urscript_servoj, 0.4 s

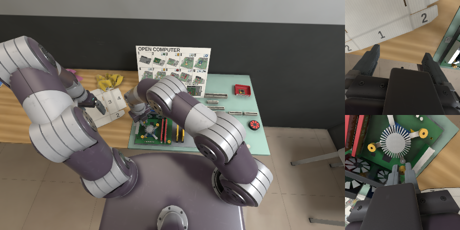R joints -51 48 27 65 0 40 -171, 363 184 72, -1 -1 -100, -66 75 0, 15. L joints 37 24 27 96 0 32 -37, 369 426 152, 1 0 -100, 0 -100 0, 94. Torso joints 803. Base. Camera 8 7 805, 48 2 -88, 5 -100 0
servoj([-0.8865, 0.8413, 0.4719, 1.1373, 0.0055, 0.7021, -2.9829]) # right
rq_move(215) # right
servoj([0.6518, 0.4217, 0.4777, 1.6775, 0.0009, 0.5556, -0.6523]) # left
rq_move(0) # left
set_torso([0.803])
set_base([0.000, 0.000, 0.0000])

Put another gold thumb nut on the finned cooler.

servoj([-0.8867, 0.8658, 0.4778, 1.1254, 0.0071, 0.6773, -2.9839]) # right
rq_move(255) # right
servoj([0.6528, 0.4229, 0.4774, 1.6765, 0.0021, 0.5567, -0.6544]) # left
